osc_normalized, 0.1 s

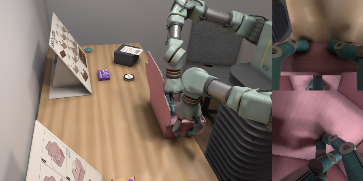R 492 -58 21, 2 25 -97, 3 97 25, 26, tips 0 34 130, 11 12 152, -6 11 154. L 495 80 32, 0 -6 -100, 88 48 -3, 38, tips 0 27 145, 22 -13 145, -24 -14 145. Base. Camera 850 680 675, -21 -79 -57, -97 23 4

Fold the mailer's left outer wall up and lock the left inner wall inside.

[0.000, 0.000, 0.000, 0.000, 0.000, 0.000, 0.55, 0.000, 0.000, 0.000, 0.000, 0.000, 0.000, -0.007, -0.001, 0.000, -0.002, 0.004, -0.006, 0.000, 0.000, 0.000, 0.74, 0.000, -0.010, -0.001, -0.013, 0.004, -0.001, 0.011, 0.004, 0.000, 0.000, 0.000, 0.000]
